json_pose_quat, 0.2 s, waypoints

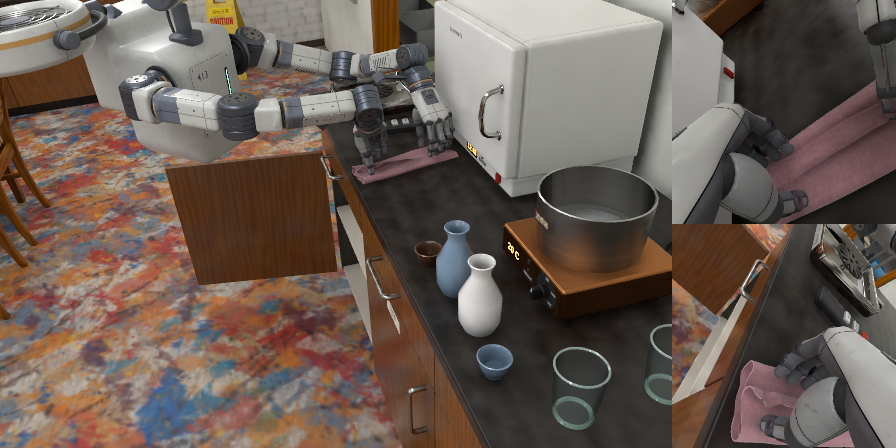R 470 88 831, 9 7 -99, -61 79 0, 40, tips 15 19 125, 22 74 127, 4 75 128, -14 78 123, -30 77 111. L 557 223 831, -2 -2 -100, -83 56 1, 39, tips 15 -20 125, 21 -73 127, 4 -74 126, -14 -74 123, -29 -76 111. Camera 1138 -977 1494, -50 67 -55, 84 54 -10
{"right": {"position": [0.470, 0.088, 0.831], "rotation": [0.052, -0.321, 0.945, 0.019], "gripper": 0.040, "thumb": [0.015, 0.019, 0.125], "index": [0.022, 0.074, 0.127], "middle": [0.004, 0.075, 0.128], "ring": [-0.014, 0.078, 0.123], "little": [-0.030, 0.077, 0.111]}, "left": {"position": [0.557, 0.223, 0.831], "rotation": [0.013, 0.466, -0.884, 0.002], "gripper": 0.039, "thumb": [0.015, -0.020, 0.125], "index": [0.021, -0.073, 0.127], "middle": [0.004, -0.074, 0.126], "ring": [-0.014, -0.074, 0.123], "little": [-0.029, -0.076, 0.111]}}

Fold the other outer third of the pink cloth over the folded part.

{"right": {"position": [0.458, 0.098, 0.831], "rotation": [0.053, -0.319, 0.946, 0.019], "gripper": 0.057, "thumb": [0.015, 0.010, 0.124], "index": [0.021, 0.083, 0.125], "middle": [0.004, 0.083, 0.125], "ring": [-0.013, 0.082, 0.122], "little": [-0.028, 0.084, 0.109]}, "left": {"position": [0.545, 0.233, 0.831], "rotation": [0.014, 0.466, -0.885, 0.002], "gripper": 0.057, "thumb": [0.015, -0.010, 0.124], "index": [0.021, -0.083, 0.125], "middle": [0.004, -0.083, 0.125], "ring": [-0.013, -0.081, 0.122], "little": [-0.027, -0.083, 0.109]}}
